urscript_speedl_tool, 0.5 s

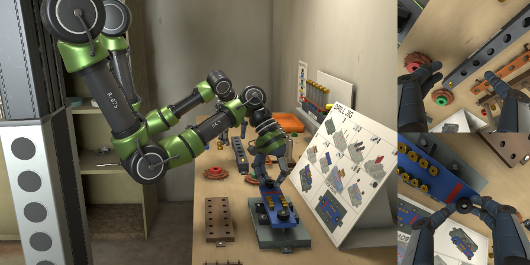R 188 444 966, 1 100 1, -67 0 74, 22, tips 0 -20 145, 12 20 146, -12 18 147. L 117 430 1339, 0 100 0, 75 0 66, 78, tips 0 48 146, 12 -47 147, -12 -47 147. Base. Camera 531, -1 29 96, 100 4 0

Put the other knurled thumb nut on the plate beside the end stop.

speedl(in_tool([0.001, 0.017, 0.000, 0.00, 0.01, 0.01]), a=5) # right
rq_move(184) # right
set_thumb([0.000, -0.028, 0.005]) # right
set_index([0.000, 0.026, 0.004]) # right
set_middle([0.000, 0.030, 0.004]) # right
speedl(in_tool([0.000, 0.000, 0.000, 0.00, 0.00, 0.00]), a=5) # left
rq_move(96) # left
set_thumb([0.000, 0.000, 0.000]) # left
set_index([0.000, 0.000, 0.000]) # left
set_middle([0.000, 0.000, 0.000]) # left
set_base([0.000, 0.000, 0.000])
